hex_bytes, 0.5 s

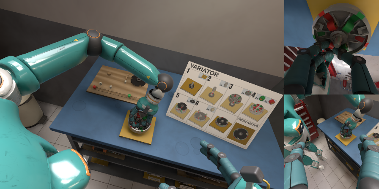R 155 357 111, -57 50 65, 77 5 63, 126, tips 0 -75 146, 12 74 147, -12 74 147. L 57 614 365, -34 91 -23, 89 24 -38, 2, tips 0 11 145, 12 -13 147, -12 -3 144. Base. Camera 687, 10 75 66, 99 -14 0

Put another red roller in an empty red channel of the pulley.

8008008008008008000008008008008008008008008008007FC8007F7800800800EC08008458038007998078007C9802800800800
